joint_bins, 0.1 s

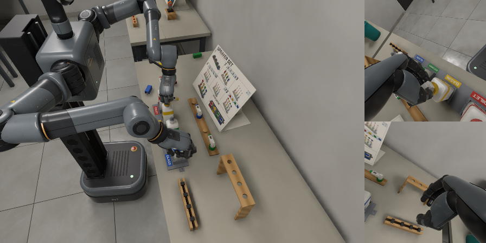R joints 100 129 -100 127 91 -52 20, 470 -469 1084, 0 0 -100, 100 0 0, 28, tips 16 24 123, 26 69 124, 6 69 124, -13 40 66. L joints 97 43 -89 114 104 -52 -16, 434 -76 963, 6 24 -97, 20 95 24, 13, tips 17 -31 123, 25 -61 124, 6 -60 124, -13 -41 58. Torso joints 645. Base. Camera 450 -871 1720, 5 64 -76, 100 -8 0

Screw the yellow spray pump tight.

128 128 128 128 128 128 128 75 128 128 128 128 128 128 128 128 128 128 128 128 123 121 135 119 136 111 86 0 128 128 128 128 128 128 128 128 128 128 128 128 128 128 128 128
